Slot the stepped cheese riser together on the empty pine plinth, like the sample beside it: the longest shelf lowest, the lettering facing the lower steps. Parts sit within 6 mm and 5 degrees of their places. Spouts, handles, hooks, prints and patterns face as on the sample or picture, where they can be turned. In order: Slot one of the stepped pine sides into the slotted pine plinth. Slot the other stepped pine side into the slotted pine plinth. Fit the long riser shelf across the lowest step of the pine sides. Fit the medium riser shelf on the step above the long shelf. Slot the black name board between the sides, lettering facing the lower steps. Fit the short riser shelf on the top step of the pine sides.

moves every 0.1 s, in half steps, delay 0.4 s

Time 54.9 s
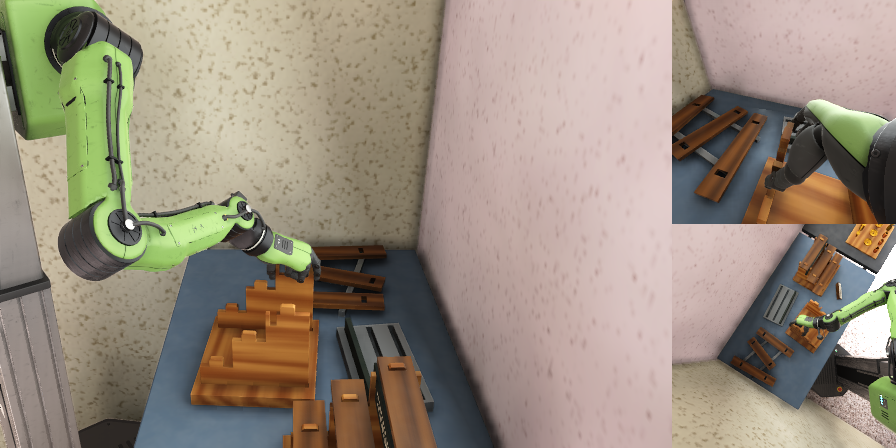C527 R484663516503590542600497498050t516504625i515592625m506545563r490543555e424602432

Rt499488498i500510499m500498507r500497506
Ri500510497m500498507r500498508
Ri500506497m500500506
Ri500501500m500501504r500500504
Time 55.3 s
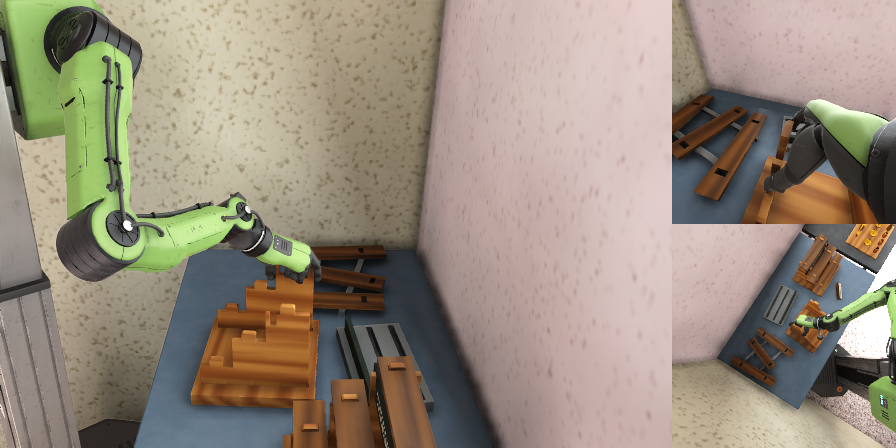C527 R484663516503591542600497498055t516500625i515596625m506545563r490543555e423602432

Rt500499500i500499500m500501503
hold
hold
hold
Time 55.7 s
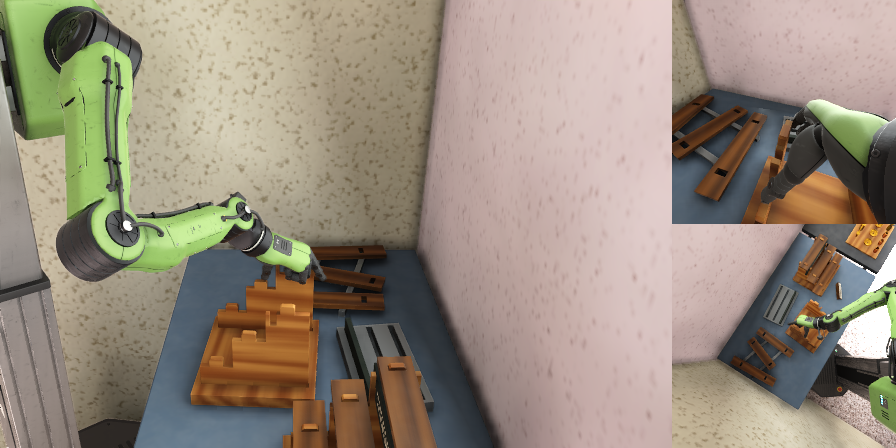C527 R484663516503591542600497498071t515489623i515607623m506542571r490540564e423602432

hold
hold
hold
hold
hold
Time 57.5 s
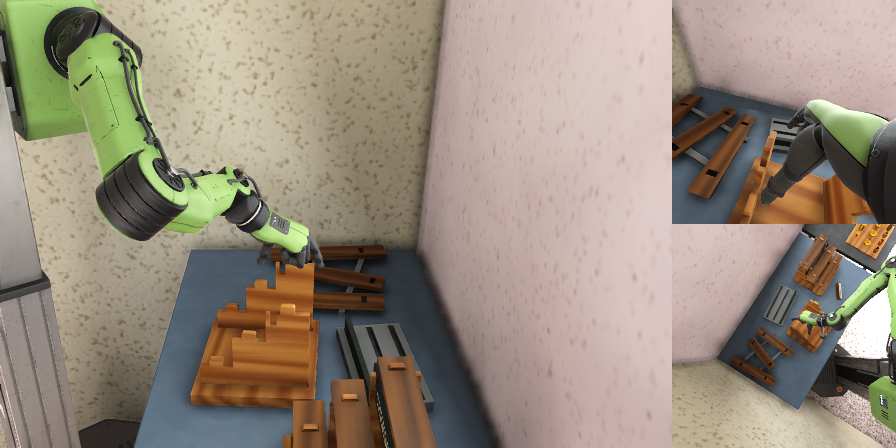C527 R482651509503595532600499492072t515488623i515606623m506543574r490540566e441582427

R484504444477512501500
R488504459483510500500
R490502473487506501500
R493500485
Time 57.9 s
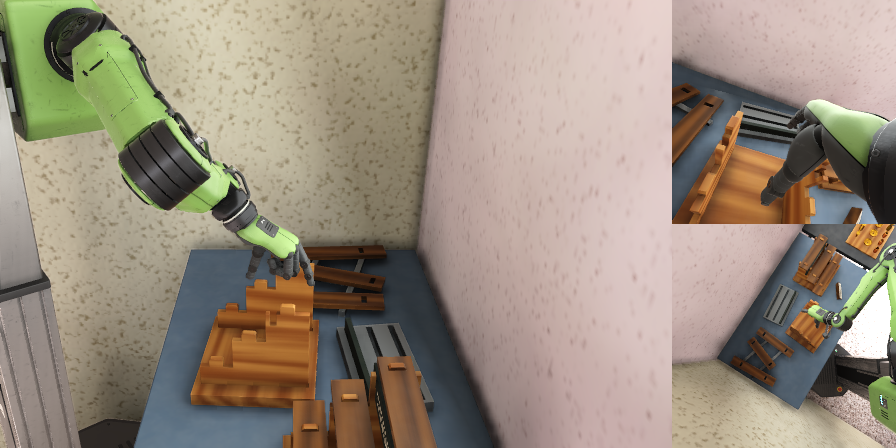C527 R478652493505599509598497480072t515488623i515606623m506543574r490540566e449572428

R496500495
hold
hold
hold
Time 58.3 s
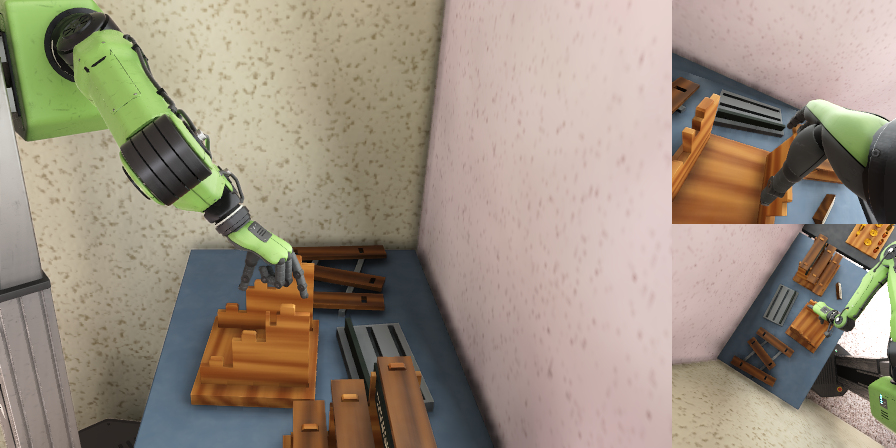C527 R476652485505600498597494474072t515488623i515606623m506543574r490540566e449570428

Ri501500500m499500504
Ri504500501m499502521
Ri507500501m499522542
Ri507500501m500555544
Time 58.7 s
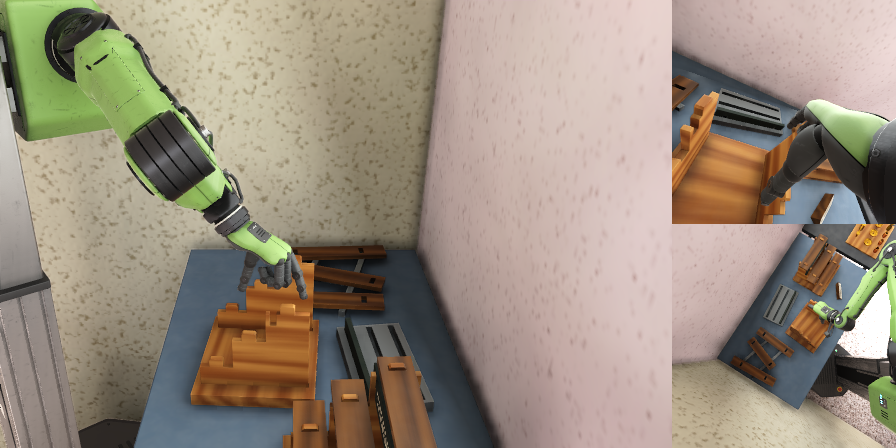C527 R476652485505600497597494475072t515488623i515606623m506543574r490540566e450569428

Rm501553526
Rm501535507
Rm501516500
hold
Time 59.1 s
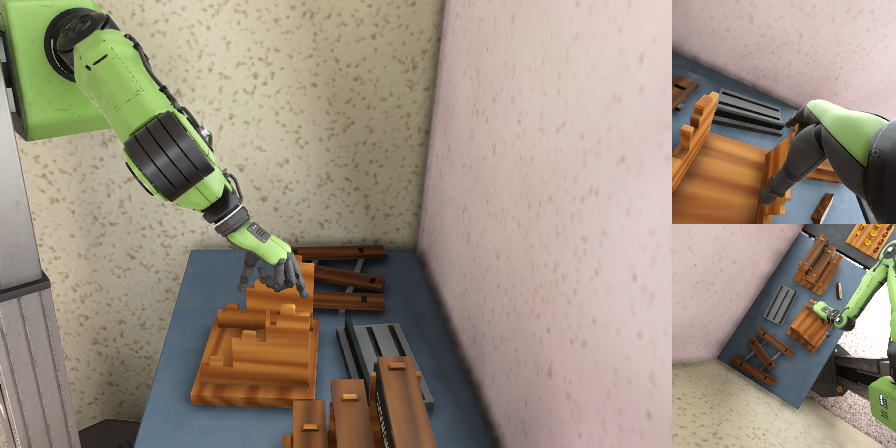C527 R476652485505600497597494475078t515488623i521606624m505555610r490540566e450569428

hold
B500500505
B500500513
B500500524
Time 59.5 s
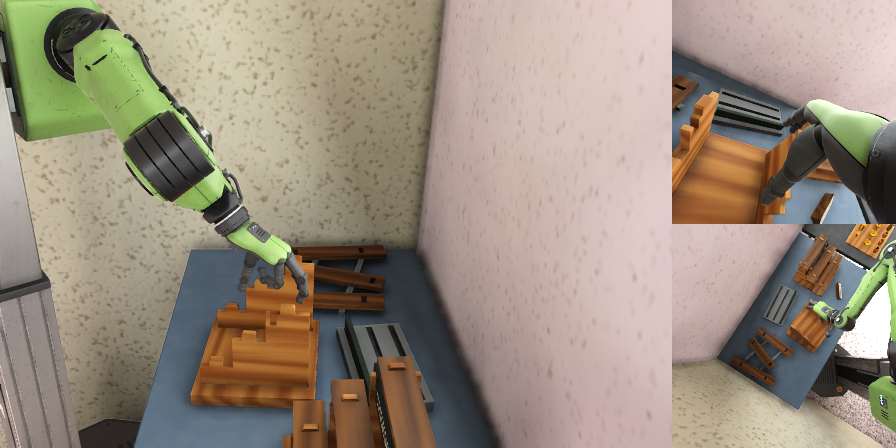C527 R476652485505600497597494475096t515488623i524606624m506604626r490540566e450569428

B500500533
R500500503 B500500542
B500500549
B500500557
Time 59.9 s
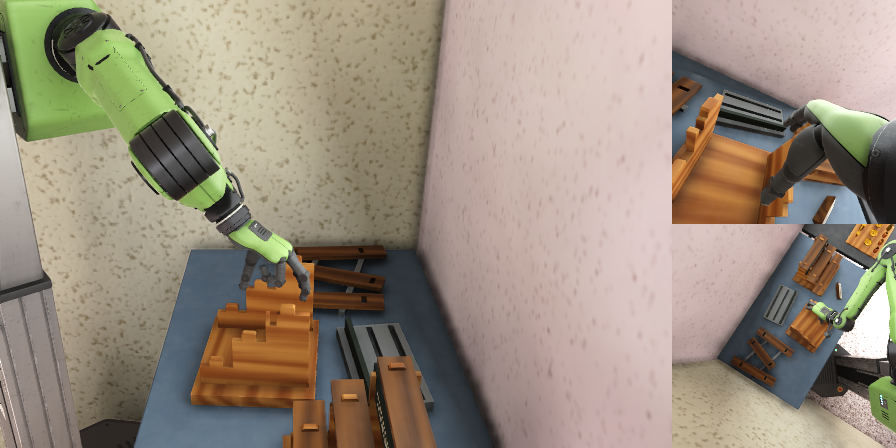C527 R477652488505600498597494477096t515488623i524606624m506606626r490540566e452569429

B500500563
R500500503 B500500569
B500500574
B500500578
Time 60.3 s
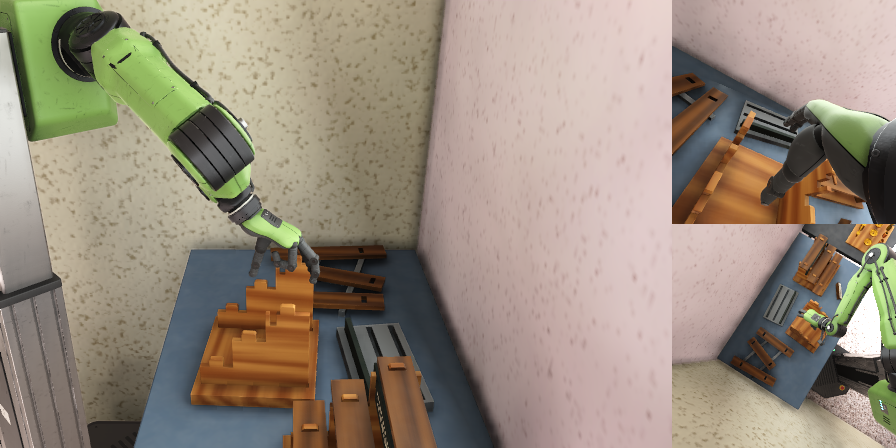C527 R480652503505600498599494490096t515488623i524606624m506606626r490540566e461570440

B500500581
B500500583
B500500583
B500500583
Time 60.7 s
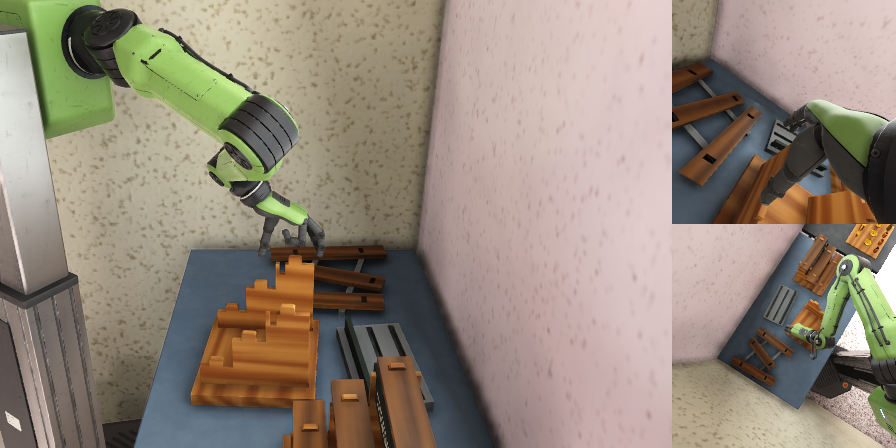C527 R481652527506600499599494511096t515488623i524606624m506606626r490540566e474571460

B500500581
B500500578
B500500574
B500500569
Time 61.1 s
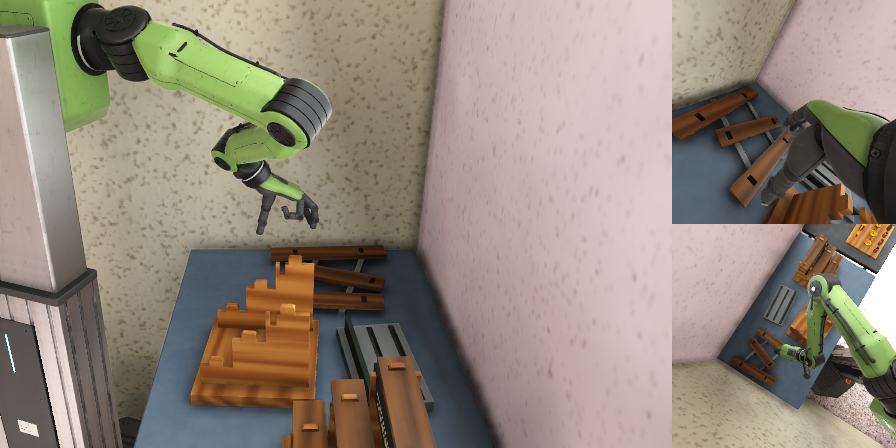C527 R476652555506600501594494535096t515488623i524606624m506606626r490540566e486571488

B500500563
B500500556
B500500548
B500500540
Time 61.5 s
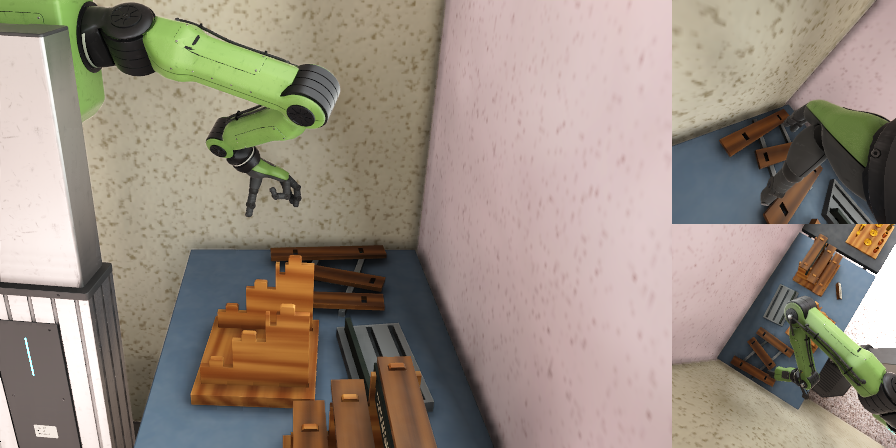C527 R465652580505600502583494555096t515488623i524606624m506606626r490540566e490571517

R501498498 B500500531
B500500522
B500500513
R501500498
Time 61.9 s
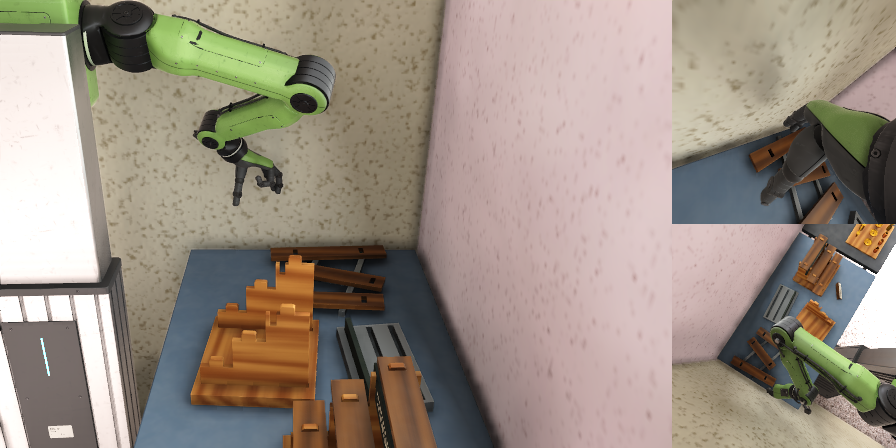C527 R455652595505600503573494568096t515488623i524606624m506606626r490540566e489571538

hold
R500500500
hold
hold
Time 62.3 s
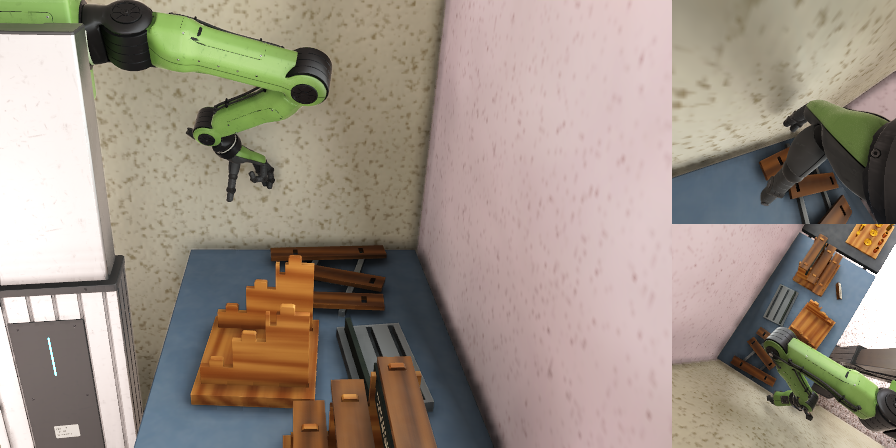C527 R450652600505600503569494572096t515488623i524606624m506606626r490540566e487569549

R504506498498498499500t500502500i500495501m500498499
R511516495495496496500t500510501i500486501m500490499
R522528494489490495500t500515501i500486501m500489500
R532538491486486492500t500514501i500489500m500487500
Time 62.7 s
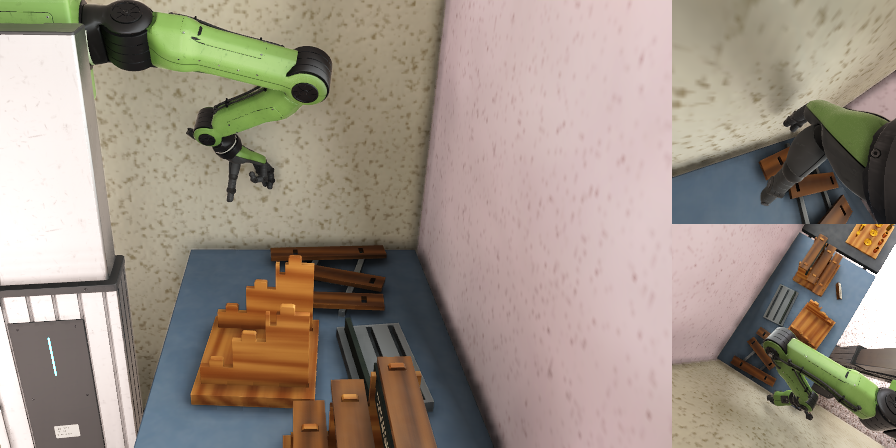C527 R450652600505600503569494572096t515488623i524606624m506606626r490540566e487569550

R544548490483480490500t500505501i500499500m500497500
R554556490482476491500t500512500i500494500m500493500r500500498
R559558494482472491500t500502500i500500499m500499500r500500501
R561558495482470491500t500510500i500496500m500495500r500500499
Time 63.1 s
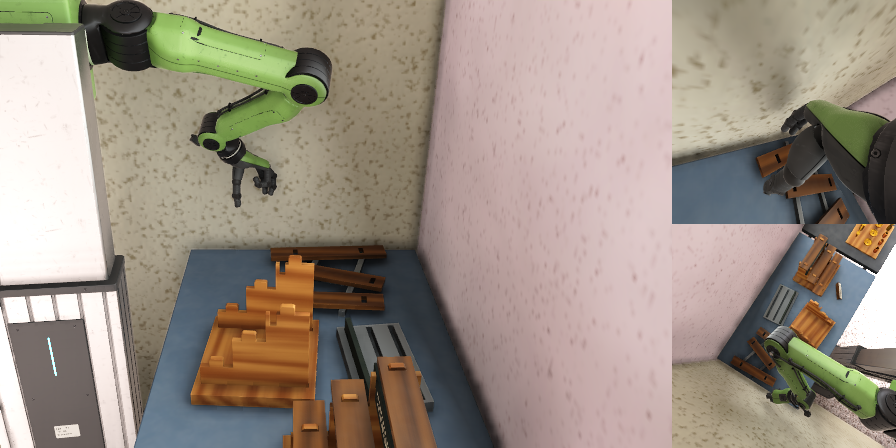C527 R454657599508600498565496576078t515500624i524591626m506595625r490540566e487569548

R560552497485470494500t500497500i500501500m500499500r500500501
R560546499486468495500m500499500
R558542505488466496500
R559538511491466498500
